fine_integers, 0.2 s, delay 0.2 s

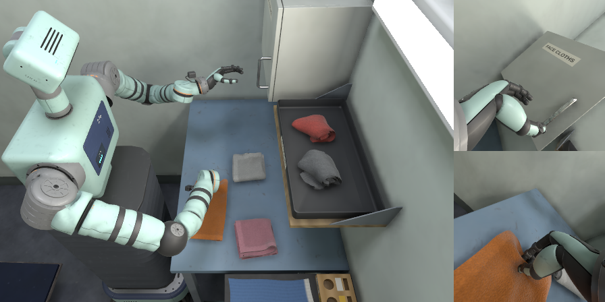R 375 94 18, 1 0 -100, 8 100 0, 4, tips 12 27 105, 18 43 106, 2 43 104. L 484 306 406, 94 -30 14, -31 -95 0, 48, tips 12 -9 105, 18 -70 105, 4 -70 105. Base. Camera 468 -588 1072, -2 63 -77, 100 1 -2
37468,9374,1772,1285,31336,-11,391,1246,2657,10478,1831,4304,10552,233,4312,10425,48450,30612,40582,18984,-3014,21838,4792,1221,-924,10470,1785,-6989,10521,381,-6963,10539,0,0,0

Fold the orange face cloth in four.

37383,9053,1435,1293,31345,-37,0,1646,5640,9172,1531,2404,9652,384,3474,10012,48489,30595,40573,18989,-3018,21836,4829,1230,-894,10471,1783,-7008,10522,383,-6981,10542,0,-6,0
